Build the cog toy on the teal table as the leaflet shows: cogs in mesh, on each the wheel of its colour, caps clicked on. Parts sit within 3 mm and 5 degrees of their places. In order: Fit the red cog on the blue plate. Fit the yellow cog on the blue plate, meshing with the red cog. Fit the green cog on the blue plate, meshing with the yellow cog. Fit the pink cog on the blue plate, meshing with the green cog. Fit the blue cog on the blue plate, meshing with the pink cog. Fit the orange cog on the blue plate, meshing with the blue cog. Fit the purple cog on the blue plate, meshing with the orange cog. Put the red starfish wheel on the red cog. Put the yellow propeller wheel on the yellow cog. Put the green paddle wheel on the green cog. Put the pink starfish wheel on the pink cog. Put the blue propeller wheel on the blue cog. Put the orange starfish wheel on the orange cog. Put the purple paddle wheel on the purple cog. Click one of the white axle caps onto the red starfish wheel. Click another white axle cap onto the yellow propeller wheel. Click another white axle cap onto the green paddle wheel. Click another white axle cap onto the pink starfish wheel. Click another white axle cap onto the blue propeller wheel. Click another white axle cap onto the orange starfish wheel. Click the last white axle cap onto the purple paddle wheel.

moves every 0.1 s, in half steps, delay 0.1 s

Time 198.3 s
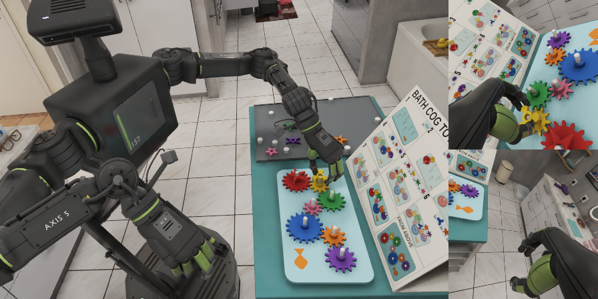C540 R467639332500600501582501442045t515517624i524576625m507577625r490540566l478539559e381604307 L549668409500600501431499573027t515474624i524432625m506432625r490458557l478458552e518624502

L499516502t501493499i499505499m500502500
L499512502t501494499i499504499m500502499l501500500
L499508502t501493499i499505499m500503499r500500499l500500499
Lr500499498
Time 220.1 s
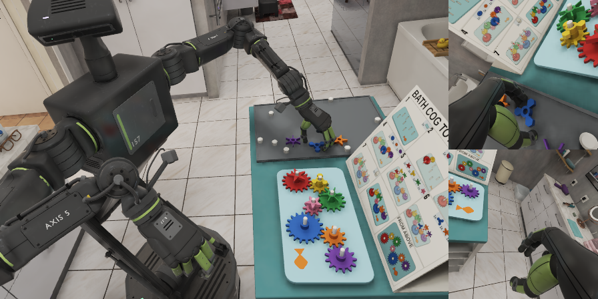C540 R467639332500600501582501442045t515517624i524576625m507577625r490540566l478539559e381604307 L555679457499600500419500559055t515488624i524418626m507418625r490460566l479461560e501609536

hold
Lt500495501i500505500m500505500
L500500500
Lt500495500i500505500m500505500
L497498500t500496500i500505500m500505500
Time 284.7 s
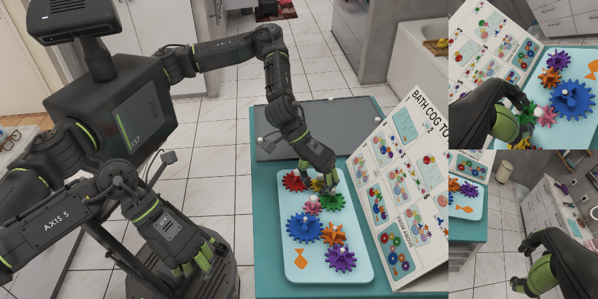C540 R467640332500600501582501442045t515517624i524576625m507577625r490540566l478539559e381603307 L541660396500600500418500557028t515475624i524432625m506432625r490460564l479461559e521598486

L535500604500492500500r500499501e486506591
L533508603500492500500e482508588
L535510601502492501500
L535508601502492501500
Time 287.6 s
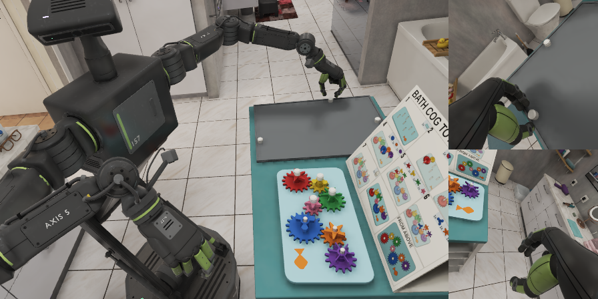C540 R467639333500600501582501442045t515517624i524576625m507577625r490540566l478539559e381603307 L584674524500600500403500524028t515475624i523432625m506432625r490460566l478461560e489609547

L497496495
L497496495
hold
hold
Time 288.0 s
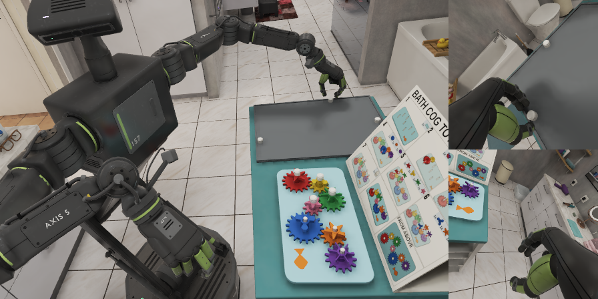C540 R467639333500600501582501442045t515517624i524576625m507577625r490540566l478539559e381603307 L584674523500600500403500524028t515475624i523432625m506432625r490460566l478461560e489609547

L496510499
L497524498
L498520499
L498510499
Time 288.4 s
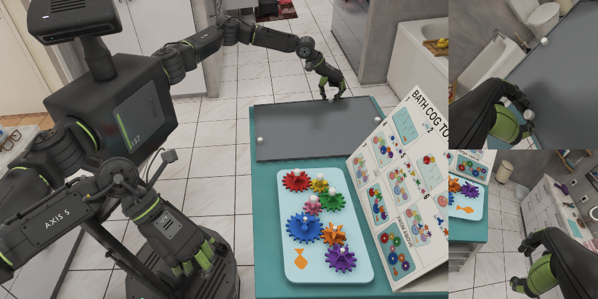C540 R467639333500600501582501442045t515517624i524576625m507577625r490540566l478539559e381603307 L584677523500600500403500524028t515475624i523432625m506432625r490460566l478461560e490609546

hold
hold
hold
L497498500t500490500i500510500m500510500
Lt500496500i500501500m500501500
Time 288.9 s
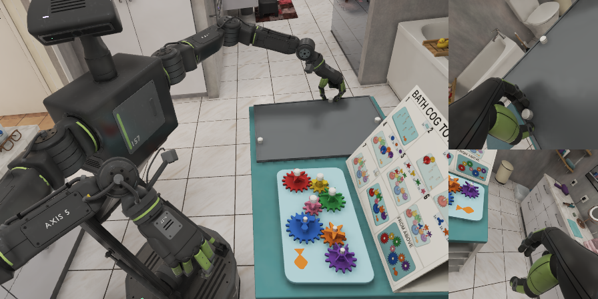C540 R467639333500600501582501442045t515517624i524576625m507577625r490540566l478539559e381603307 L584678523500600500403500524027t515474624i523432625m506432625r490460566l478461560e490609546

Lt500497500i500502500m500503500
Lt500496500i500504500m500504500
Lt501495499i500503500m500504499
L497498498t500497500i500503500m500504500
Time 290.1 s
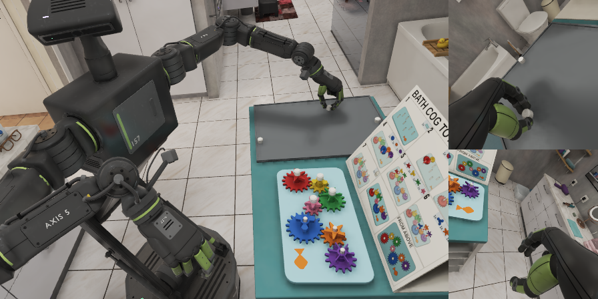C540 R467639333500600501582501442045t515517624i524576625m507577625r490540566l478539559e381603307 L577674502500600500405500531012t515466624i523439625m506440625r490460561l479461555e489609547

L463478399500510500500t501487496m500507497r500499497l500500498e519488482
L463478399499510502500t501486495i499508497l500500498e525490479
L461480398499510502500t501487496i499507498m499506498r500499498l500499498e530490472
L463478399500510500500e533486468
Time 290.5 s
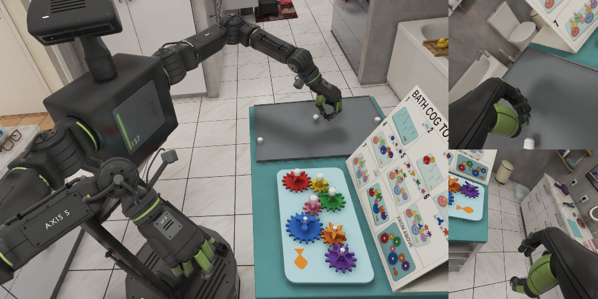C540 R467639333500600501582501442045t515517624i524576625m507577625r490540566l478539559e381603307 L569670480500600500407499537000t516455621i523445623m506446623r490459558l479461553e494607543

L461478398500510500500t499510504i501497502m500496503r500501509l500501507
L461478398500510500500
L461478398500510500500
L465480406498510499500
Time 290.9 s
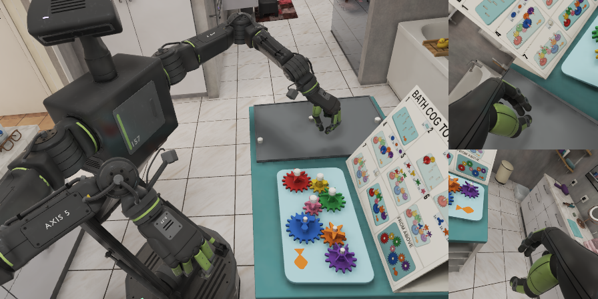C540 R467639332500600501582501442045t515517624i524576625m507577625r490540566l478539559e382603307 L562666457500600501410500544006t515463624i524442625m506443625r490460565l479461559e502604535

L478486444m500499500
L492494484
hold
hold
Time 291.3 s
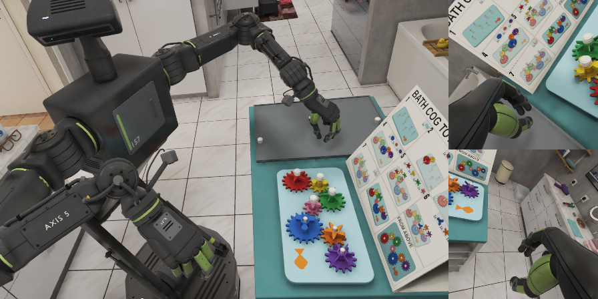C540 R467639332500600501582501442045t515517624i524576625m507577625r490540566l478539559e381603307 L558664447500600500412500547008t515465625i524442625m506441625r490460566l479461559e507603529

L500500510500498500500t500509500i500491500m500491500
L498502519500494500500t500521500i500479500m500479500
L499504537500488500500t500521500i500478500m500479500
L501506557500484500500
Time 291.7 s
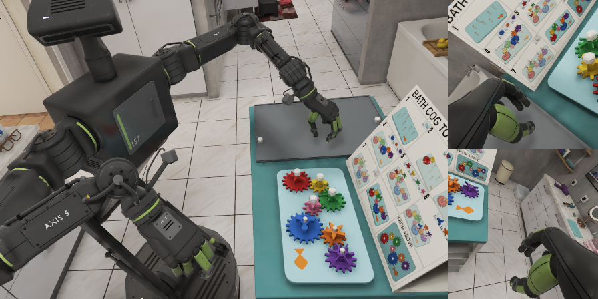C540 R467639332500600501582501442045t515517624i524576625m507577625r490540566l478539559e381603307 L558664450500600500410500545036t515478625i524428626m506427626r490460566l479461559e506603530

L502510575500478500500
L501512590500474500500
L502514598500472500500t500501500
L502514598500472500500
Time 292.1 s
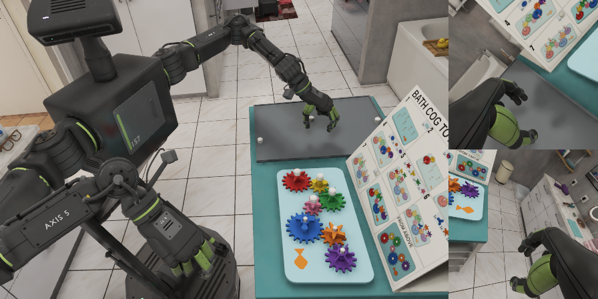C540 R467639333500600501582501442045t515517624i524576625m507577625r490540566l478539559e381603307 L559667467500600500404500528054t515488625i524418625m506418625r490460566l479461559e498606539

L504516598500470500500
L504516592500472500500
L501516580500476500500
L500514564500482500500
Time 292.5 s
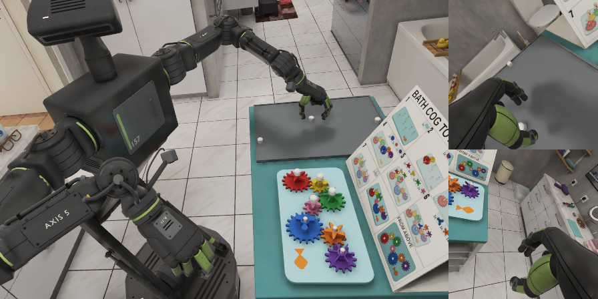C540 R467639333500600501582501442045t515517624i524576625m507577625r490540566l478539559e381604307 L559671487500600499400500508055t515488625i524418625m506418625r490460566l479461559e488609548

L501512541502488501500
L498510522502494501500
L497506508
L499500502
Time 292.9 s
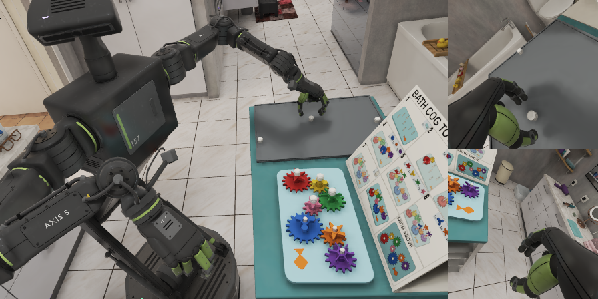C540 R467639333500600501582501442045t515517624i524576625m507577625r490540566l478539559e381604307 L559674495500600500400500500055t515488625i524418625m506418625r490460566l479461559e484610551

hold
hold
L498512496t500494500i500506500m500506500
L497526495t500488500i500512500m500512500
L497522498t500488500i500512500m500512500
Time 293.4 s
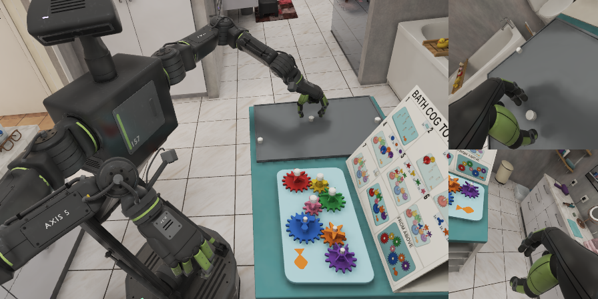C540 R467639333500600501582501442045t515517624i524576625m507577625r490540566l478539559e382603307 L559676495499600500400499500048t515485625i524422625m506422625r490460566l479461559e484610550

L498510499t500489500i500512500m500512500
Lt500489500i500512500m500512500
Lt500489500i500508500m500506500
Lt500495500i500506500m500506500
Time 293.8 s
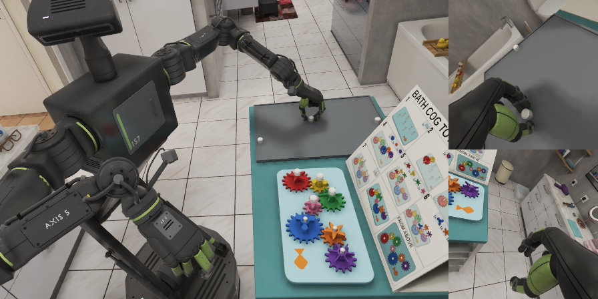C540 R467639333500600501582501442045t515517624i524576625m507577625r490540566l478539559e382603307 L559678495500600500400500500017t515470625i524438626m506438626r490460566l479461559e485610550

Lt500498499i500502499m500502499
L497496490t501493497i499504498m500505497r500500498l500499499
L495492478500502500500t502486495i499506498m500506497r500500497l501500497
L488488457500508500500t502485495i499506498m500507497l501499497
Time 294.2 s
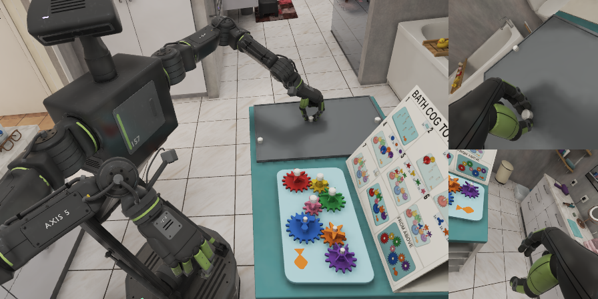C540 R467639333500600501582501442045t515517624i524576625m507577625r490540566l478539559e381603307 L559678493500600500400500500012t515468624i524440625m506440625r490460565l479461559e485610550

L484482436498512499500i499507498r500500497
L479478417500514500500r500500497l500500498
Re499500502 L476474402500518500500l500500498e548486462
L475474393500520500500r500500497l500500498e553480453
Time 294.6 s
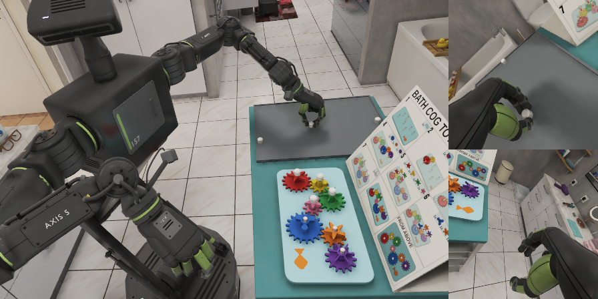C540 R467639333500600501582501442045t515517624i524576625m507577625r490540566l478539559e381603307 L556675478500600500400500509011t515466624i524440625m507440625r491460561l479461555e490609546

L476472395500518500500
L473474395500518500500i498507498r500500497l500499498
L473472395500520500500
L472474396500520500500
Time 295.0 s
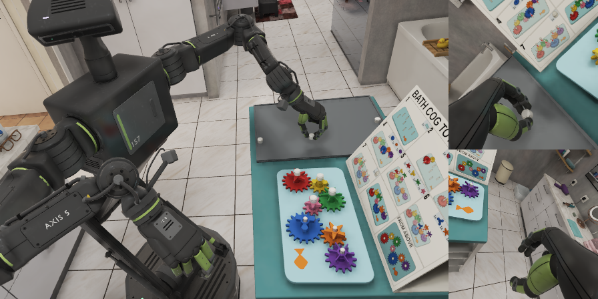C540 R467639332500600501582501442045t515517624i524576625m507577625r490540566l478539559e381603307 L551669455500600500403500524011t515466624i524440625m507440625r491460558l479460553e502606535

L473472395498518499500r499499499l500499498e547482425
L473472395498518499500e542476421
L475472396498518499500
L474474398500518500500r500498499
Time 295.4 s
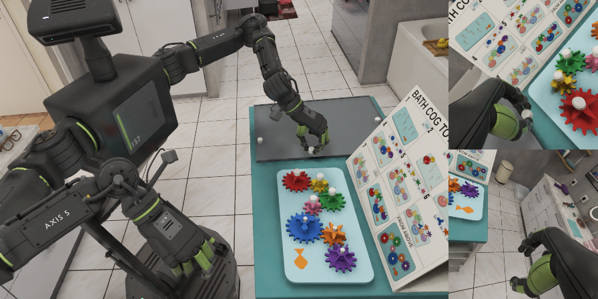C540 R467640332500600501582501442045t515517624i524576625m507577625r490540566l478539559e381603307 L546664432500600500407500537011t515466624i524440625m507440625r490459557l478459551e512602519

L473472395500520500500
L475474396500520500500e522482411
L477474397497518500500e515478413
L475472396498518499500
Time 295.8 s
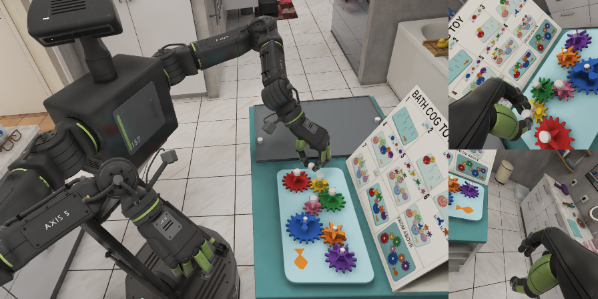C540 R467639332500600501582501442045t515517624i524576625m507577625r490540566l478539559e381604307 L541658409500600500413500550011t515466624i524440625m507440625r490458556l478459551e519598500

L474476398498518499500
L474484398498520499500
L477494400498520499500
L480514418500516500500e494510424
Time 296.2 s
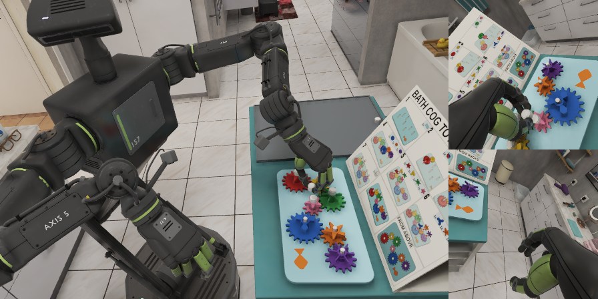C540 R467640332500600501582501442045t515517624i524576625m507577625r490540566l478539559e381603307 L536655386500600500421500562011t515466624i524440625m507440625r490458556l478459551e520596481

L486530443498510499500e493514444
L492532471
L496524492497502500500
L499510502
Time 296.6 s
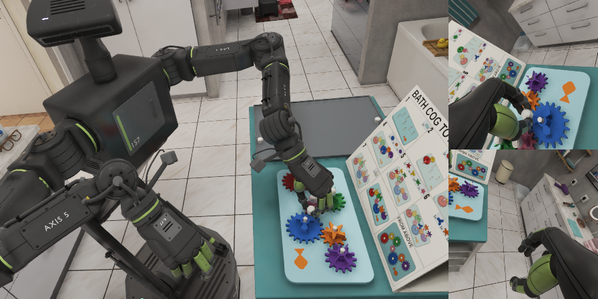C540 R467640332500600501582501442045t515517624i524576625m507577625r490540566l478539559e381604307 L534661375500600500426500567011t515466624i524440625m507440625r490458556l478459551e519599468

hold
hold
hold
hold
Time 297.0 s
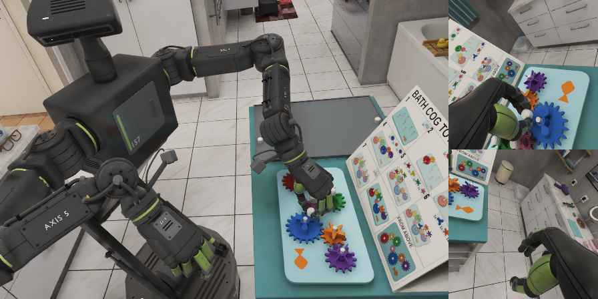C540 R467639332500600501582501442045t515517624i524576625m507577625r490540566l478539559e381603307 L534662375500600499426501567011t515466624i524440625m507440625r490458556l478459551e520600468

hold
L501498506
L501498508
Lt500487496i499508497r500499499
hold
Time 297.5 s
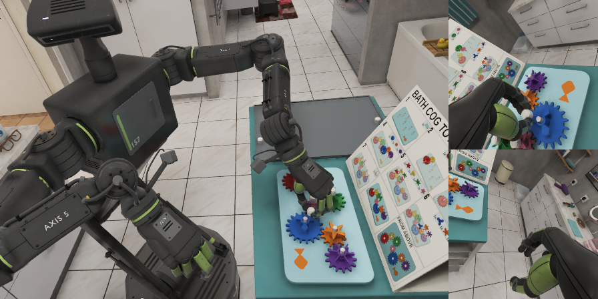C540 R467639332500600501582501442045t515517624i524576625m507577625r490540566l478539559e381603307 L534662375500600499426501567011t515466624i524440625m507440625r490458556l478459551e520600469

hold
L493498499
L486500499
L483506499
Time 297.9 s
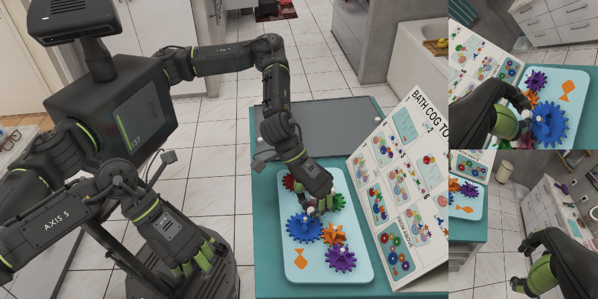C540 R467639332500600501582501442045t515517624i524576625m507577625r490540566l478539559e381603307 L534662375500600499426501567011t514467624i524441625m507440625r490457556l478459551e520600469

L486512502
L490516503
L496516502
L498516503
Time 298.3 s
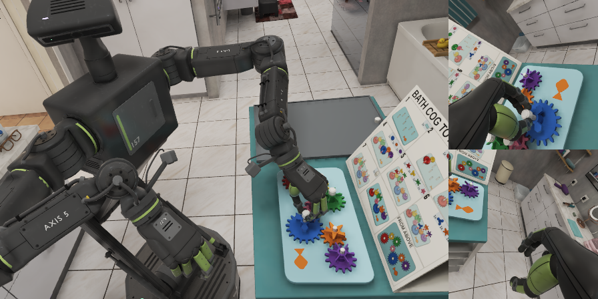C540 R467639332500600501582501442045t515517624i524576625m507577625r490540566l478539559e381603307 L531664375500600499426501567011t514467624i524441625m507440625r490457556l478459551e520602468

L499514504
L500508503t502486496
hold
hold
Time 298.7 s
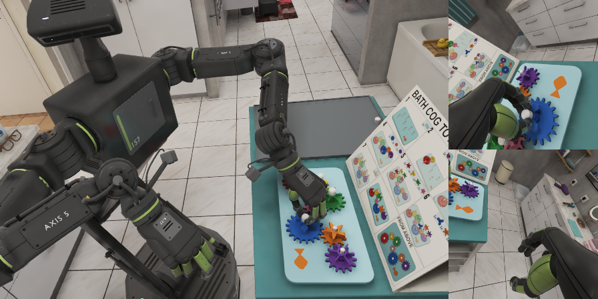C540 R467639332500600501582501442045t515517624i524576625m507577625r490540566l478539559e381603307 L531668375500600499426501567011t514467624i524441625m507440625r490457556l478459551e520603467

Lt503482494i498508497m499509497
Lt504472488i497513495m499514494r500500501l500500501
L498500503t505468485i497515493m499516492
L498504503t505467485i497517493m499516492
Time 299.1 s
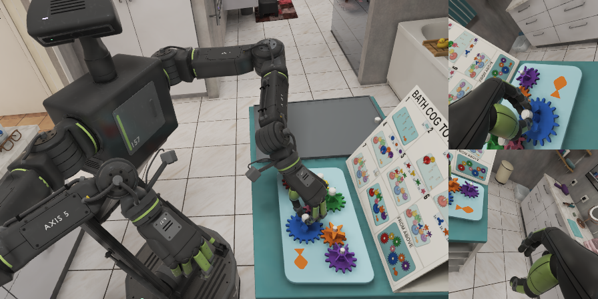C540 R467639332500600501582501442045t515517624i524576625m507577625r490540566l478539559e381603307 L531668375500600499426501567010t515466624i524441625m506441625r490457556l478459551e520603467

L500510503r499500499
L499514502i495515494m498517492l500500499
L498518503t505468485
L498518503502500501500
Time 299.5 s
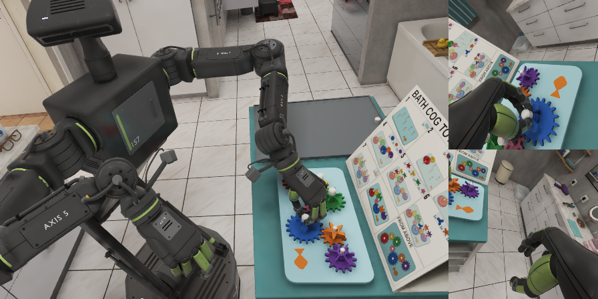C540 R467639332500600501582501442045t515517624i524576625m507577625r490540566l478539559e381603307 L531668375501600499426501567009t514466624i525443624m508441625r490457556l478459551e520604467

L499514504t506469486i498514494m497516492
L499502504
L499492504
L499490504
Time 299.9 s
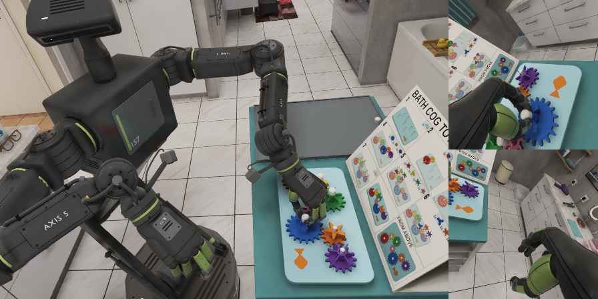C540 R467640332500600501582501442045t515517624i524576625m507577625r490540566l478539559e382604307 L531668375500600499426501567009t515466624i525443624m508441625r489457556l478459551e520604467

Lt506470486i496512495
hold
Lt505471487
L499494502t504478492i498510497m498512495
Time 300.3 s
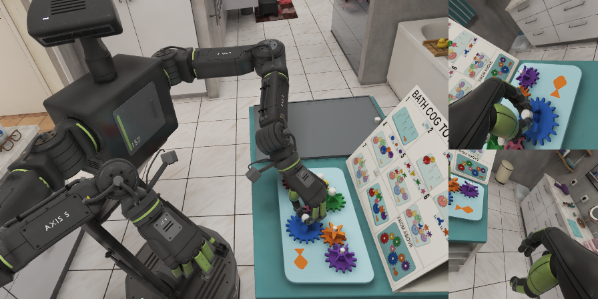C540 R467640332500600501582501442045t515517624i524576625m507577625r490540566l478539559e381603307 L531668375500600500426500567010t515466624i524442625m508441625r489457556l478459551e520604467

L499496502t501492498i499504499m499504498
Lt500501500i500499500m500499500
L499498502t500503500i500497500m501497500
Lt500504500i500495500m501495500
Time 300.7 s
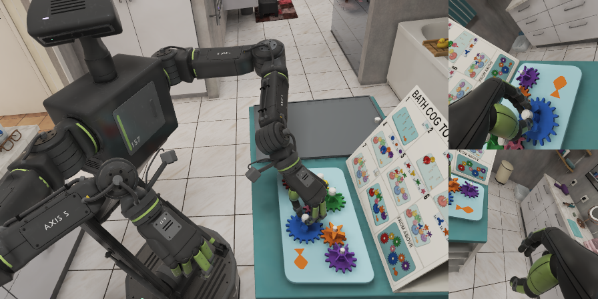C540 R467639332500600501582501442045t515517624i524576625m507577625r490540566l478539559e381603307 L531668375500600499426500567013t515468624i524441625m507439626r489457556l478459551e520604467

Lt500507500i500491500m500492500r500502504l501501504
L499498504i500493500m499494500r500501504l500501503
L499488504t500503500r500502507l501502505e498486499
L498476506i499499500m499500500l500501503
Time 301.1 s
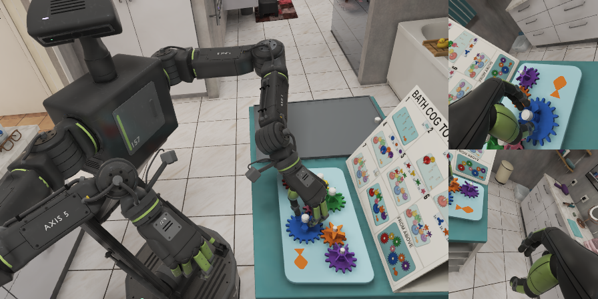C540 R467640332500600501582501442045t515517624i524576625m507577625r490540566l478539559e381603307 L531668375500600500426500567028t515475624i524432625m507432626r490459559l478460554e520604467

L495462519500504500500r500500504
L492456539500508500500r500500502l501500502
L488468570500512500500r500500502l501500502
L482486598500518500500
